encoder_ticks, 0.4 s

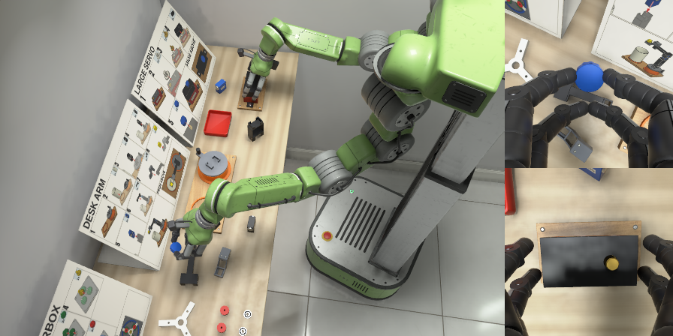R joints -20 -3 60 45 150 99 -123, 587 -10 68, 30 12 -95, 38 -93 0, 108, tips 18 -62 146, 18 62 147, -18 62 147, -18 -62 147. L joints 55 -8 60 65 153 101 -129, 415 639 154, 37 39 -85, 73 -68 0, 23, tips 18 20 146, 18 -19 146, -18 -7 142, -18 7 142. Torso joints 724. Base. Camera 14 884 1276, 28 -42 -86, -86 -51 -3
1820,2010,2734,2556,3756,3178,652,108,18,-62,146,18,62,147,-18,62,147,-18,-62,147,2672,1952,2727,2784,3790,3201,585,23,18,20,146,18,-19,146,-18,-7,142,-18,7,142,724,0,0,2048

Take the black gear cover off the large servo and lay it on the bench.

1822,2008,2726,2558,3763,3164,657,104,18,-57,146,18,59,147,-18,59,147,-18,-59,147,2672,1952,2727,2784,3789,3201,585,8,18,8,142,18,-4,140,-18,-5,142,-18,4,142,724,0,0,2048
